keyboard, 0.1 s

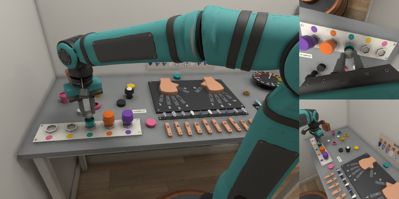R -199 442 521, 0 100 0, -84 0 -54, 24. Camera 527, 3 59 81, 100 -5 0

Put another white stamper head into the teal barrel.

> x4
